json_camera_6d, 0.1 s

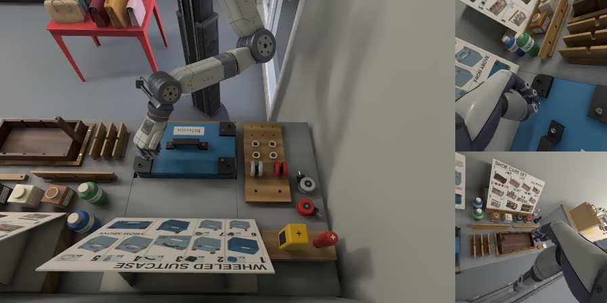R -434 -376 498, -1 49 87, -63 68 -38, 96, tips 15 -12 123, 21 106 124, 4 106 125, -13 107 122, -28 104 102. L -233 -3 739, 6 53 85, 65 -66 37, 1, tips 16 -38 124, 24 -53 126, 6 -55 126, -10 -41 64, -22 -40 57. Base. Camera 723, 1 -49 -87
{"right": {"position": [-0.434, -0.376, 0.498], "rotation": [0.777, 0.555, -0.298, -0.630, 0.675, -0.385], "gripper": 0.096, "thumb": [0.015, -0.012, 0.123], "index": [0.021, 0.106, 0.124], "middle": [0.004, 0.106, 0.125], "ring": [-0.013, 0.107, 0.122], "little": [-0.028, 0.104, 0.102]}, "left": {"position": [-0.233, -0.003, 0.739], "rotation": [-0.758, -0.526, 0.385, 0.649, -0.664, 0.370], "gripper": 0.001, "thumb": [0.016, -0.038, 0.124], "index": [0.024, -0.053, 0.126], "middle": [0.006, -0.055, 0.126], "ring": [-0.010, -0.041, 0.064], "little": [-0.022, -0.040, 0.057]}, "base": [0.000, 0.000, 0.000]}

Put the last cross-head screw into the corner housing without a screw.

{"right": {"position": [-0.434, -0.376, 0.498], "rotation": [0.777, 0.555, -0.298, -0.630, 0.675, -0.384], "gripper": 0.096, "thumb": [0.015, -0.012, 0.123], "index": [0.021, 0.106, 0.124], "middle": [0.004, 0.106, 0.125], "ring": [-0.013, 0.107, 0.122], "little": [-0.028, 0.104, 0.102]}, "left": {"position": [-0.232, -0.004, 0.740], "rotation": [-0.759, -0.527, 0.383, 0.649, -0.661, 0.377], "gripper": 0.000, "thumb": [0.015, -0.041, 0.124], "index": [0.024, -0.053, 0.126], "middle": [0.006, -0.053, 0.125], "ring": [-0.010, -0.041, 0.064], "little": [-0.021, -0.040, 0.057]}, "base": [0.000, 0.000, 0.000]}
